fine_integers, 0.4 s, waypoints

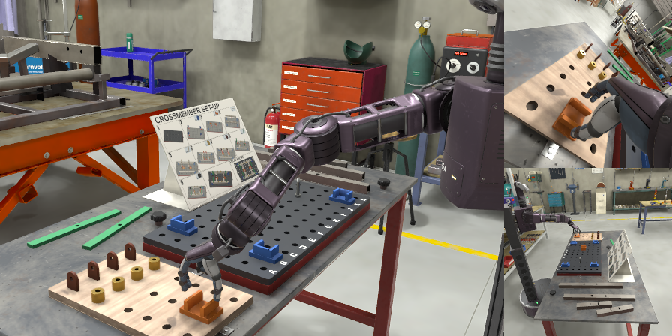R 583 75 50, -1 0 -100, 87 -50 0, 59, tips 12 3 105, 20 74 106, 5 75 105, -8 34 55, -18 33 50. Base. Camera 465 978 588, 3 -95 -31, -100 -4 3
58280,7457,5024,27172,15749,-111,5867,1227,333,10469,1990,7406,10560,547,7515,10518,-800,3375,5499,-1823,3305,4964,0,0,0

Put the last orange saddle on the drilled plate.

58329,7440,2530,27219,15626,58,5035,1227,733,10469,1990,7006,10560,547,7015,10518,-802,3379,5461,-1800,3308,4915,14,14,0
